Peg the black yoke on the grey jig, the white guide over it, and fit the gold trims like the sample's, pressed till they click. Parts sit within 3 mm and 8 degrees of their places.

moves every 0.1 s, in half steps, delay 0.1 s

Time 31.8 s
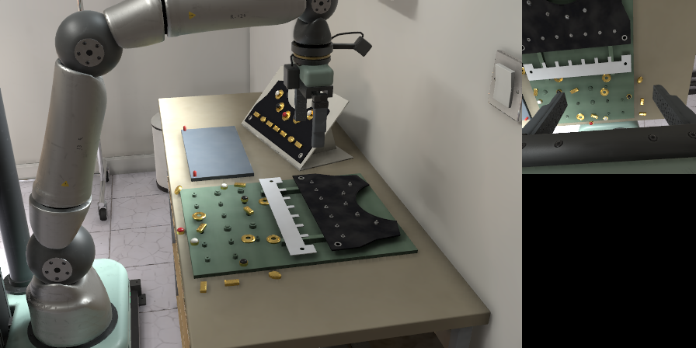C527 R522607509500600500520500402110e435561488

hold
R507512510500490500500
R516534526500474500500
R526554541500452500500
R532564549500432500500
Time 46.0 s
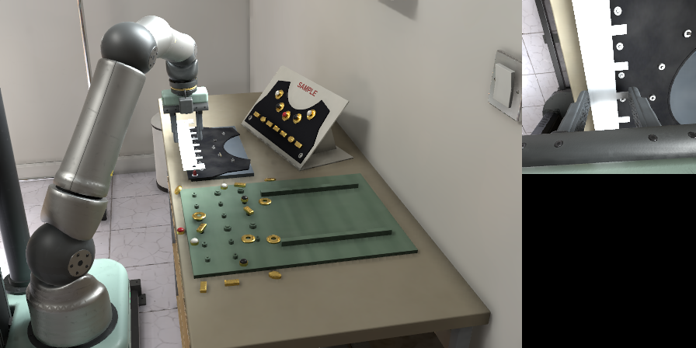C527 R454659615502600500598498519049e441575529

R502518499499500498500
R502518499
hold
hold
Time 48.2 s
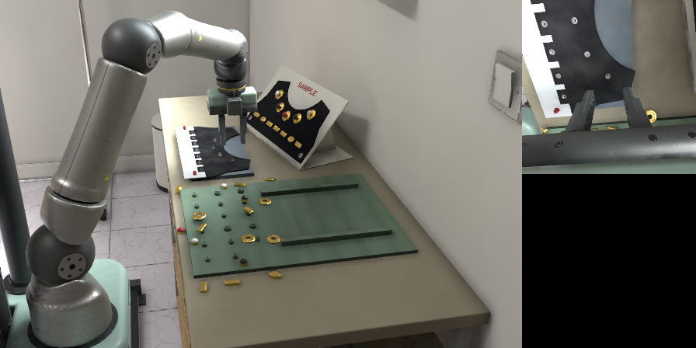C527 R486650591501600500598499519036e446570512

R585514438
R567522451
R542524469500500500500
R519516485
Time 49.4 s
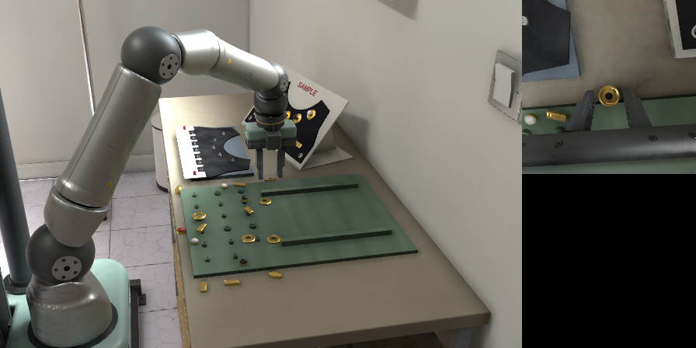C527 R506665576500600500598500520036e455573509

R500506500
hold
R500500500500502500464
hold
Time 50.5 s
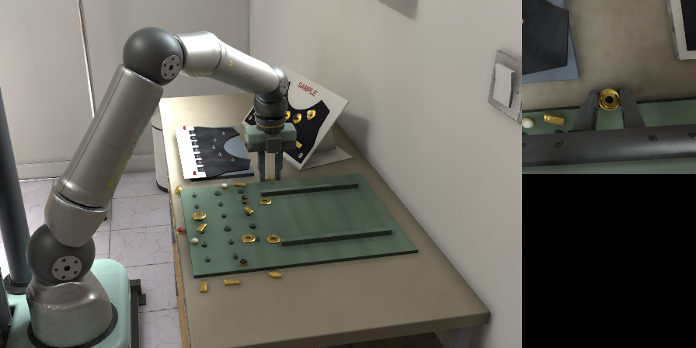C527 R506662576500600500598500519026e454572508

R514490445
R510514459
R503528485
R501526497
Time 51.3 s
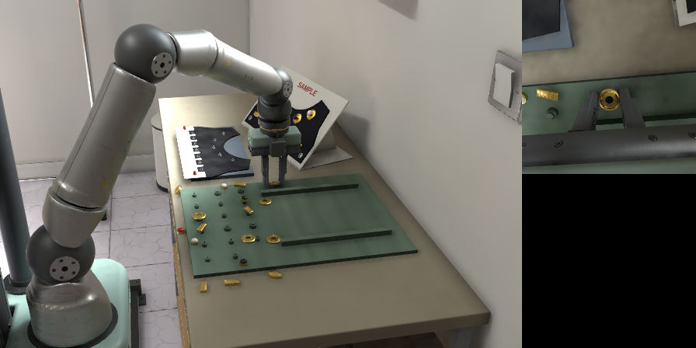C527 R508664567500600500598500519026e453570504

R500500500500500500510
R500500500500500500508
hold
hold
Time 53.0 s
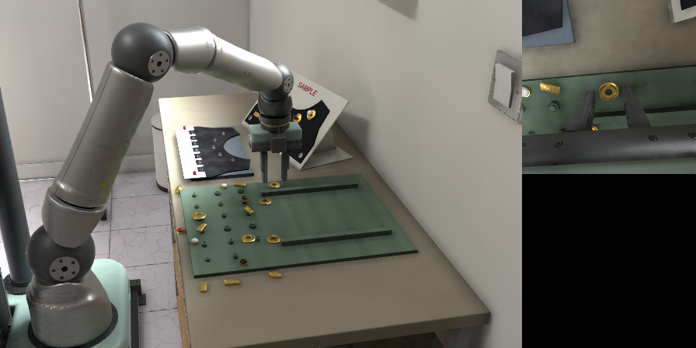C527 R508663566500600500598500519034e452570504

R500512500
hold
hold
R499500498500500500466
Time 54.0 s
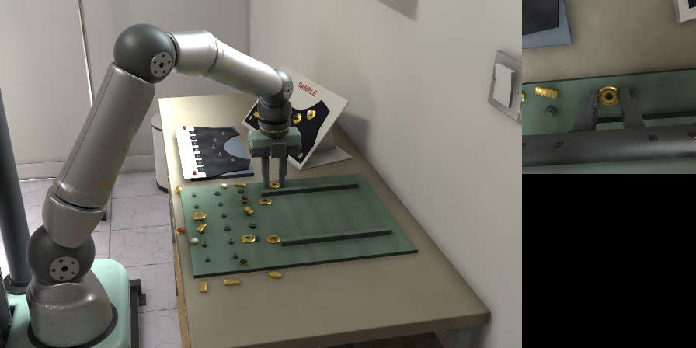C527 R508664566500600500598500519026e453570504

R493446517
R475442551
R459454585
R449472606
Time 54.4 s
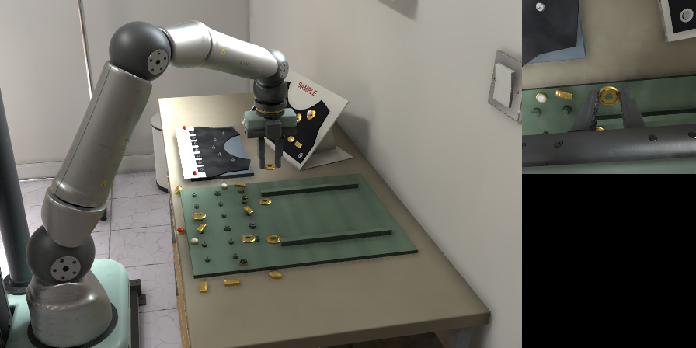C527 R503653577500600500598500519026e451570507

R446488612
R445498615
R443500616
R445502615
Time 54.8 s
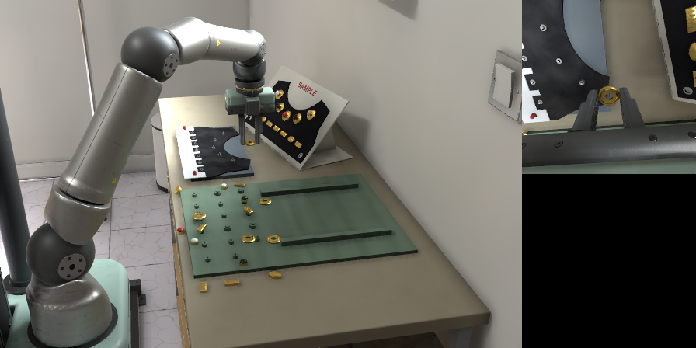C527 R492651599500600499598500519026e452575518

R447502614
R448506615
R447512611
R458522588
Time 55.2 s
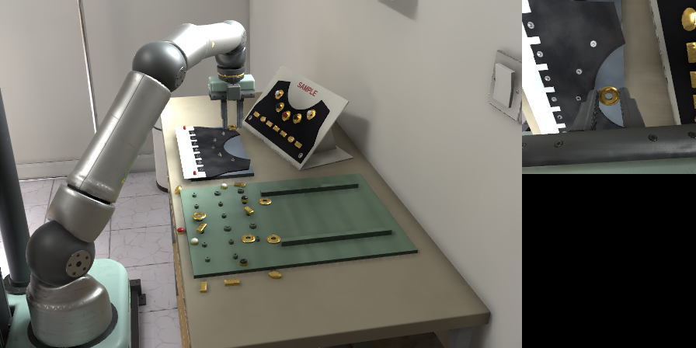C527 R479652627500600499598500519026e452590542

R472526558
R486518530
hold
hold
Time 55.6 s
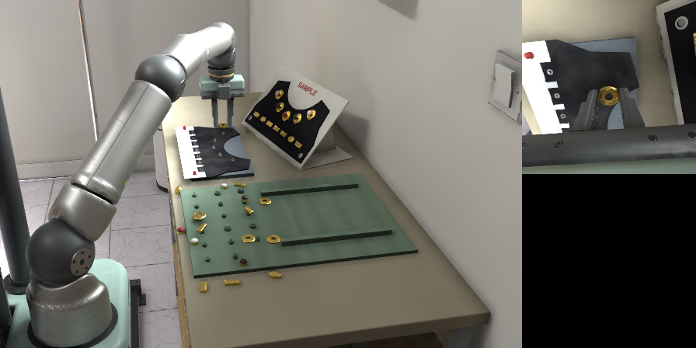C527 R475656636500600500598500519026e451596549

hold
R500518500
R501532502
R503530501
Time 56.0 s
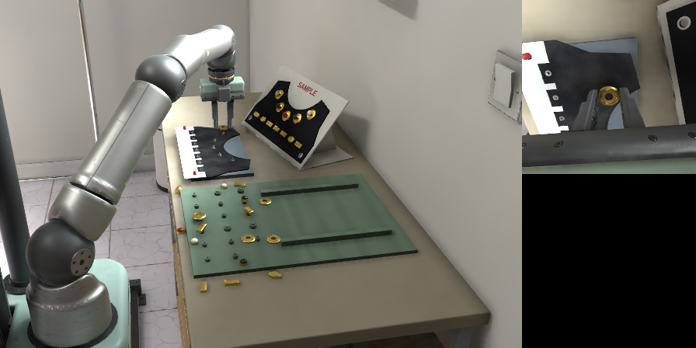C527 R475660636500600500598500519026e451596549

R500518500
R499508498
hold
hold
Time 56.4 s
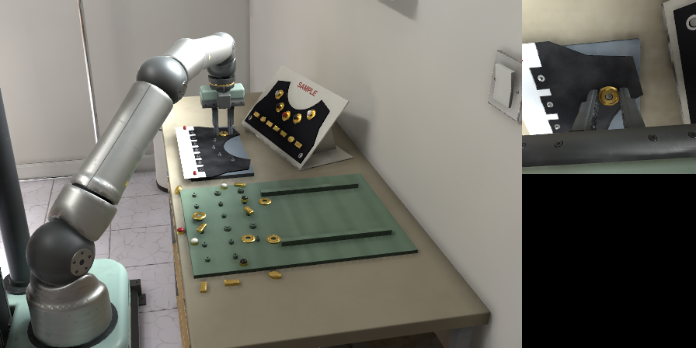C527 R475662635500600500598500519026e451597549

hold
R500502500
R500502500500500500510
R501502502500500500508
hold
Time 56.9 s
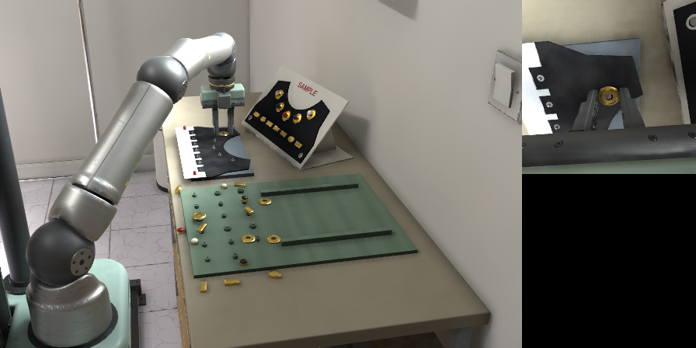C527 R475662636500600500598500519034e451597549

hold
R499494498
R501474497
R503450489
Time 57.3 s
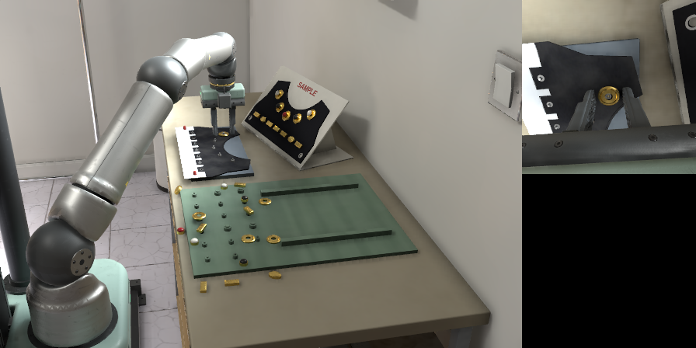C527 R475661635500600500598500519034e451597549

R512440458500500500503
R524442424
R531458405
R533480395
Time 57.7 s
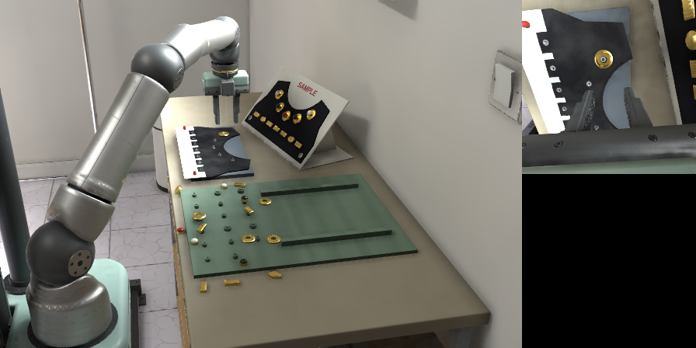C527 R480649621501600500598499519037e451584535

R533492390
R535498389
R535500389
R535500389
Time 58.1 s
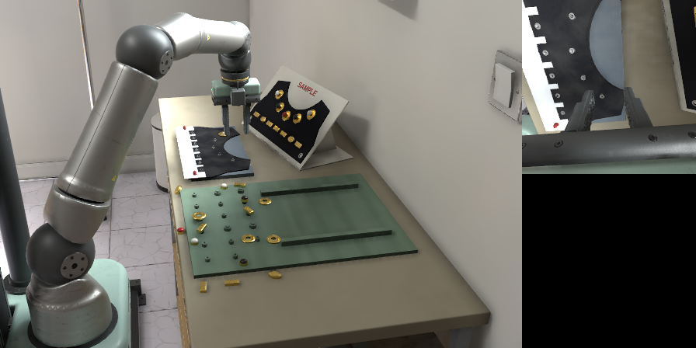C527 R487648597500600500598499519037e448572516

R536500391
R536500391
R535500389
R535502389
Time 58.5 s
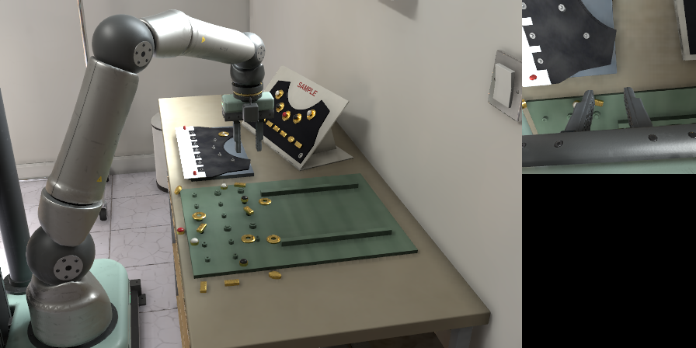C527 R495648572500600500598500519037e442565502

R536506391
R532512397
R525520422
R518524448
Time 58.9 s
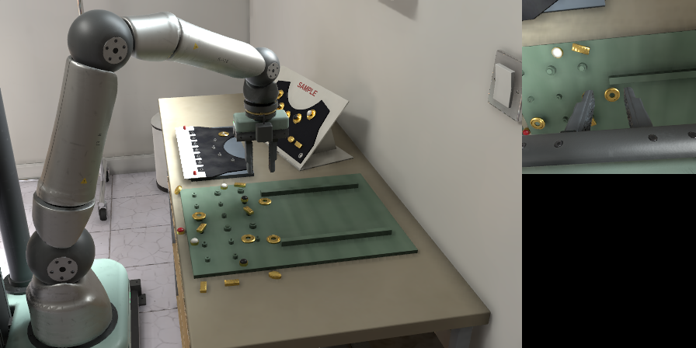C527 R502651551500600500598500519037e437563495

R509516475
R503504492
hold
hold
R500530500
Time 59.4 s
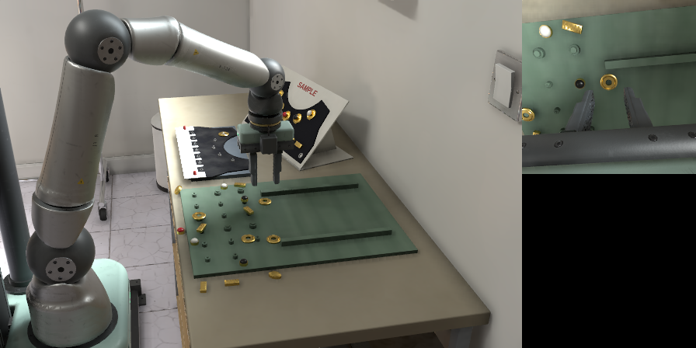C527 R503653547500600500598500519037e437562494

R500558500
R500556500
R498538501
R500520500
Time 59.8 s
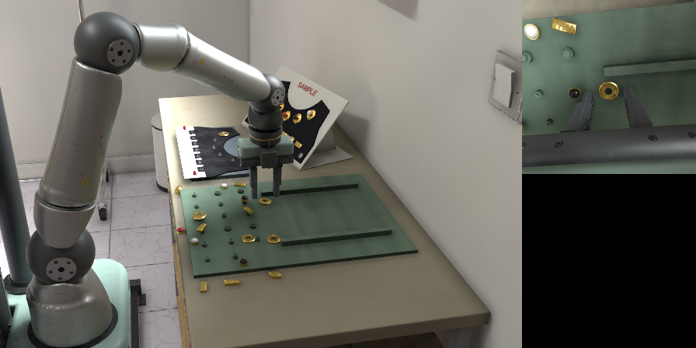C527 R503663547500600500598500519037e441564495

hold
hold
R500498500501500502463
hold
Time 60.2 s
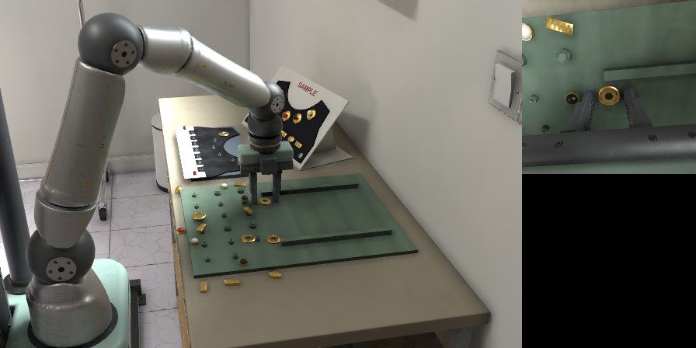C527 R503664547500600500598500519032e441564495

R500500500500500500500
hold
hold
hold
R497474504
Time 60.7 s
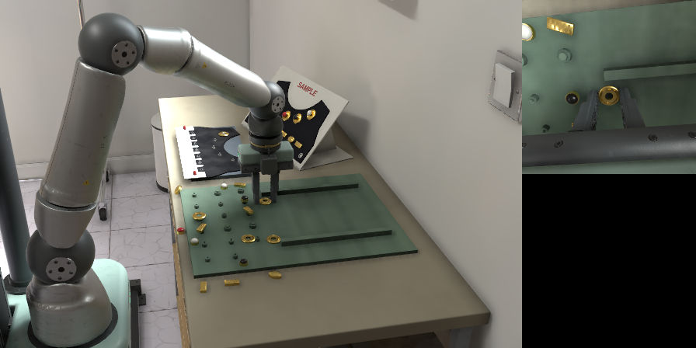C527 R503664547500600500598500519026e441564495

R494450514
R481444546
R467452580
R458468601
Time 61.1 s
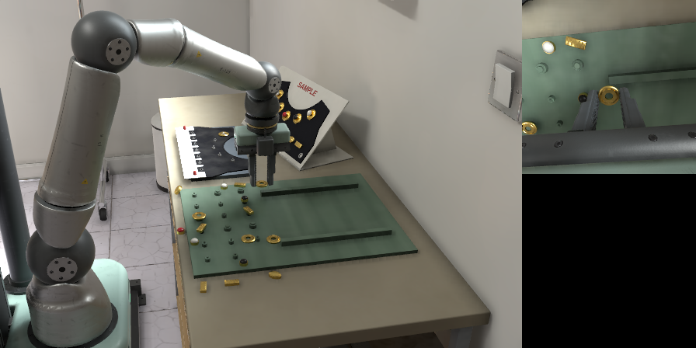C527 R499653557500600500598500519026e439563497

R455486607
R454498610
R454500610
R455500612
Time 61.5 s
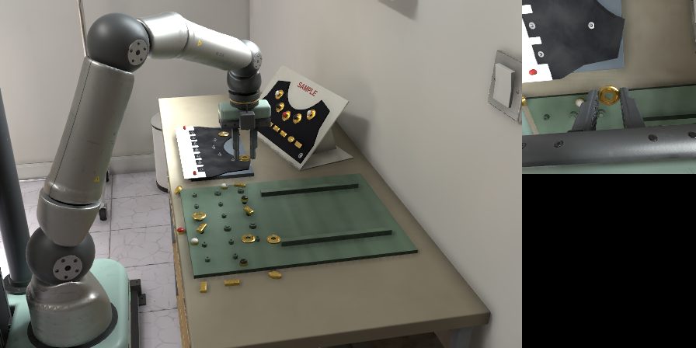C527 R489651581500600500598500519026e444567507

R454500610
R454502610
R452504611
R454508610
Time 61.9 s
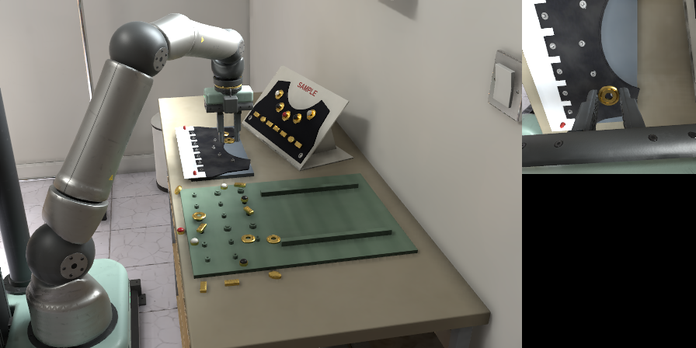C527 R480651603500600500598500519026e447573518

R457512604
R466520581
R477526555
R490516528
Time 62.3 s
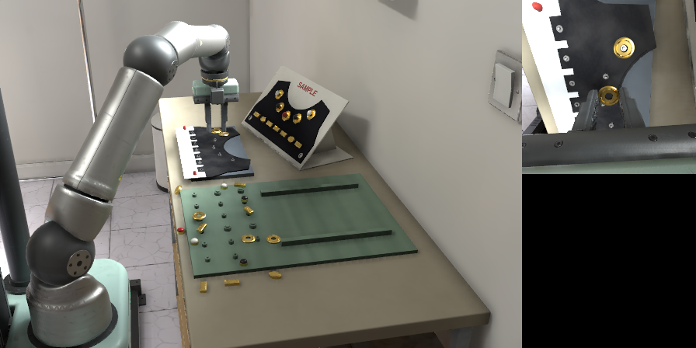C527 R471656624500600500598500519026e449584537

R497506508
hold
hold
R500516500
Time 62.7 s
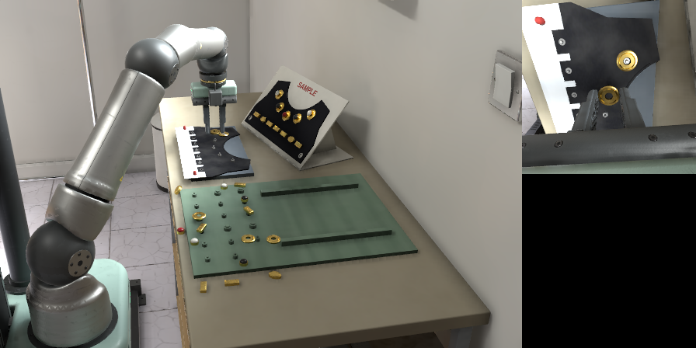C527 R470656625500600500598500519026e449585538

R499532498
R499532498
R500518500
R500508500
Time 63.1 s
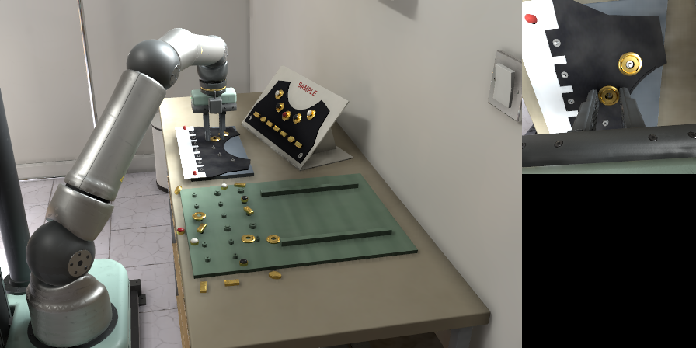C527 R470662625500600500598500519026e450586538

R500502500
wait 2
R500502500
R500502500500500500510
R500502500500500500508
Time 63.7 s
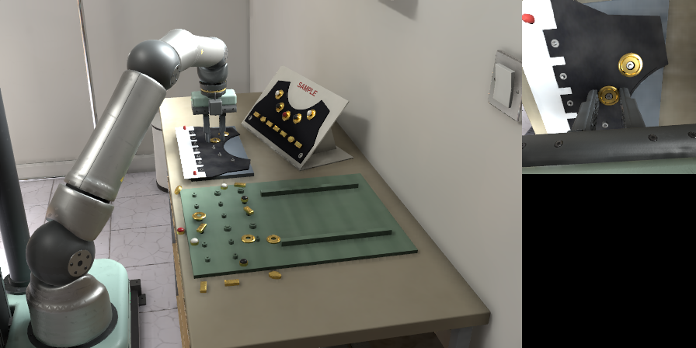C527 R470663625500600500598500519026e450586538

hold
hold
R500496500
R501472497
R501446488
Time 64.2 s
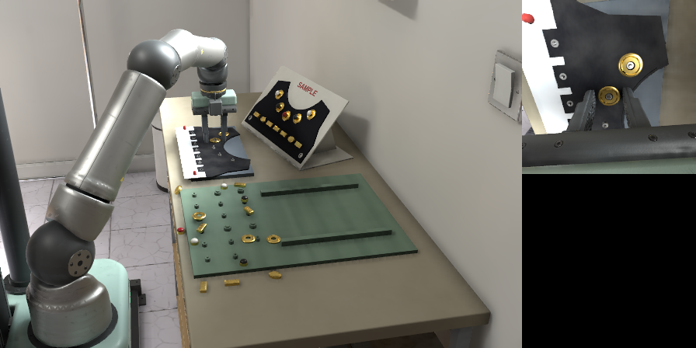C527 R470663625500600500598500519034e450586538

R498432458
R499434424
R499450399
R500476387
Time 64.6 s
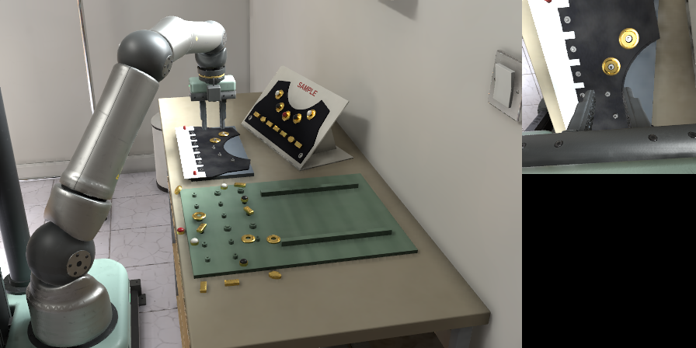C527 R470648613500600501598500519034e445574524

R499492381
R498498379
R498498379
R500498378
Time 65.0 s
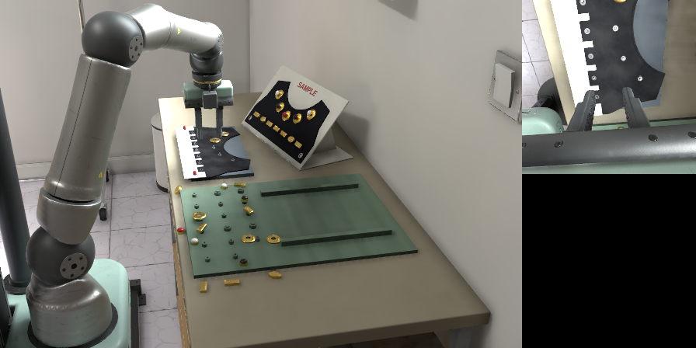C527 R470646590500600501598500519034e437565508

R500500378
R499500381
R499500381
R499502381
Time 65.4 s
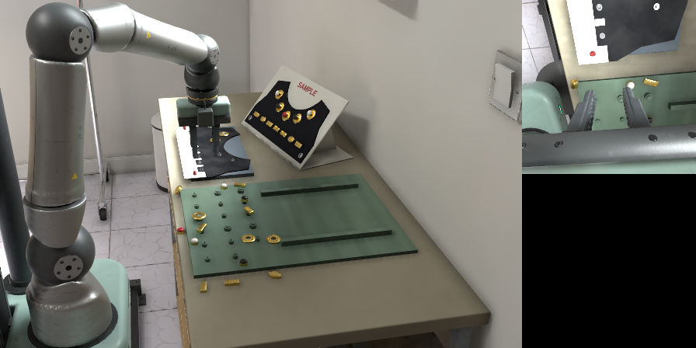C527 R469646560500600501598500519034e415559489

R499506381
R500512387
R499520412
R498524440
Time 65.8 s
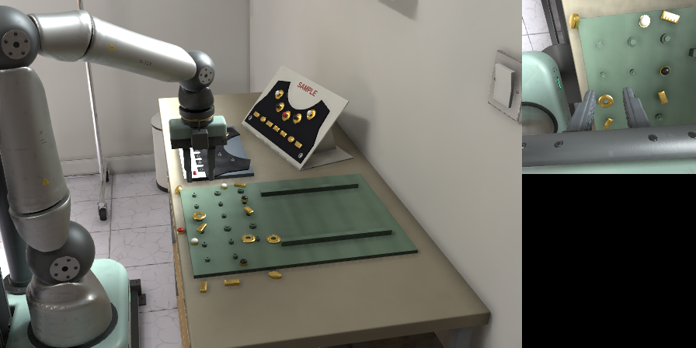C527 R469648535500600501598500519034e401559481

R500516470
hold
hold
R500500500
